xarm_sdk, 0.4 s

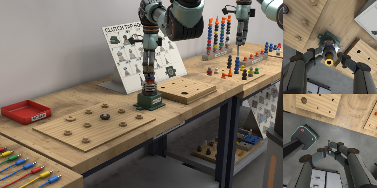R 546 -187 234, 1 -1 -100, 77 -64 1, 0, tips 0 -8 145, 12 8 147, -12 0 145. L 551 191 139, 0 0 -100, 88 -48 0, 38, tips 0 28 145, 12 -27 147, -12 -27 147. Base. Camera -861 702 567, 90 -30 -33, -32 -95 1
right.set_servo_cartesian([546.5, -187.3, 233.5, 179.3, -0.1, 50.0])
right.set_gripper_position(0)
right.move_thumb(0.0, -7.8, 145.0)
right.move_index(11.5, 7.7, 147.0)
right.move_middle(-11.5, 0.3, 144.5)
left.set_servo_cartesian([550.9, 191.3, 138.8, 180.0, 0.1, 61.5])
left.set_gripper_position(253)
left.move_thumb(0.0, 27.6, 145.2)
left.move_index(11.5, -27.2, 146.7)
left.move_middle(-11.5, -26.9, 146.9)
base.move(0.0, 0.0, 0.0)

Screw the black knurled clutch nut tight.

right.set_servo_cartesian([546.4, -187.3, 233.7, 179.3, -0.1, 50.0])
right.move_thumb(0.0, -1.3, 142.3)
right.move_index(11.5, -1.4, 142.9)
right.move_middle(-11.5, -1.7, 143.5)
left.set_servo_cartesian([550.3, 190.9, 138.6, 180.1, 0.1, 59.1])
left.set_gripper_position(178)
left.move_thumb(0.0, 22.0, 145.2)
left.move_index(11.5, -20.7, 146.7)
left.move_middle(-11.5, -19.3, 146.9)
